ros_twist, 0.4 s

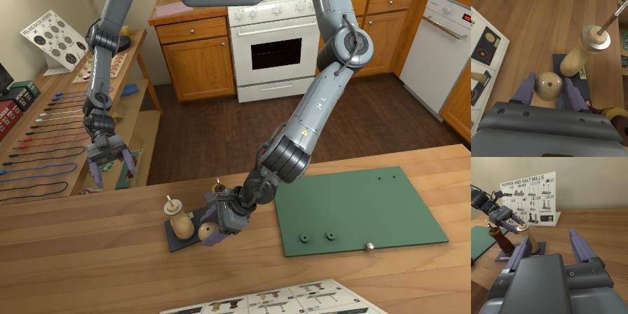R 580 -171 186, 70 69 -18, 70 -71 0, 78. L 629 103 91, 31 -63 -71, -90 -44 0, 54. Base. Camera 898 328 686, -64 -28 -71, -29 95 -11

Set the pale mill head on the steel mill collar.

right_twist: {linear: {x: 0.000, y: 0.000, z: 0.000}, angular: {x: 0.00, y: 0.00, z: 0.00}}
right_gripper: {position: 0.078}
left_twist: {linear: {x: -0.036, y: -0.055, z: 0.218}, angular: {x: 0.00, y: -0.01, z: 0.32}}
left_gripper: {position: 0.044}
cmd_vel: {linear: {x: 0.000, y: 0.000}, angular: {z: 0.000}}
